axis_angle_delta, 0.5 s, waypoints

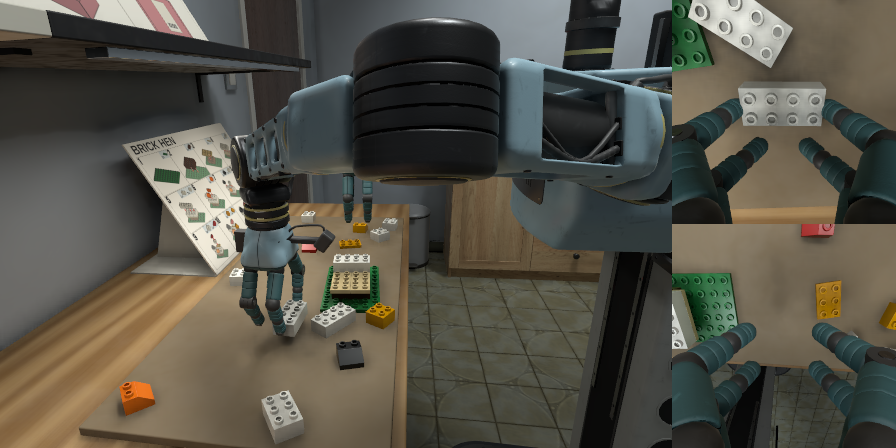R 403 -102 912, 1 0 -100, 12 -99 0, 44, tips 19 -30 131, 19 30 131, -19 30 130, -19 -29 131. L 484 188 848, 0 0 -100, 4 100 0, 58, tips 19 35 131, 19 -39 131, -19 -22 129, -19 21 129. Base. Camera 285 691 1157, 19 -93 -32, -98 -19 -4

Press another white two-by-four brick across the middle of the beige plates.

right position: 0.4 -10.4 -0.3; rotation: 0.04 1.00 0.04 0.5; thumb: 0.0 0.0 0.0; index: 0.0 0.0 0.0; middle: 0.0 0.0 0.0; ring: 0.0 -0.1 0.0
left position: -2.2 -2.2 2.1; rotation: -0.01 0.00 -1.00 50.6; gripper: 4.1; thumb: 0.0 -5.0 -2.6; index: 0.0 6.7 -4.9; middle: 0.0 4.9 -3.4; ring: 0.0 -4.8 -3.5
base: 0.0 0.0 0.0
